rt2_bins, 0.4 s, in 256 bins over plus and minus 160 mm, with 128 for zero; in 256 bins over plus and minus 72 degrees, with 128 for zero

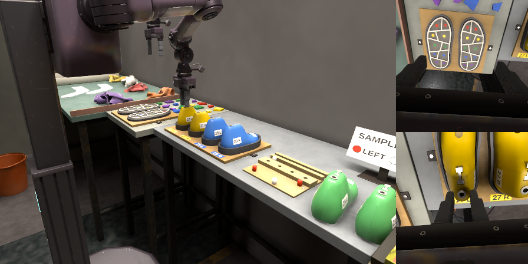R 459 55 130, 1 1 -100, 1 -100 -1, 24. L 482 359 327, 0 0 -100, 0 -100 0, 110. Base. Camera -178 -926 430, 55 76 -35, 81 -59 0

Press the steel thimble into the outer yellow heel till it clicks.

0 128 115 126 128 128 128 199 128 128 128 128 128 128 0 128 128 128
